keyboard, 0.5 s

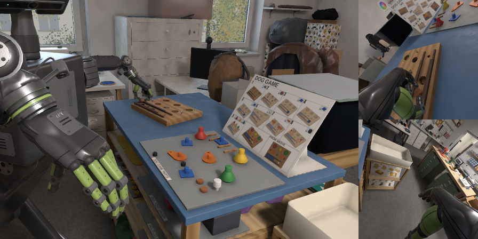R -132 268 366, 0 100 0, 97 0 -25, 96, tips 15 -12 123, 21 106 124, 4 106 125, -13 107 122, -28 104 102. L -175 463 1442, 0 100 -1, -99 1 16, 8, tips 17 -30 107, 18 -63 107, 7 -43 68, -10 -41 61, -21 -40 55. Base. Camera 526, 1 36 93, 100 -4 0

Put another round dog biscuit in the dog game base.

R> w1 L> a14 f10 w47 q7 x2 thumb 1 0 0
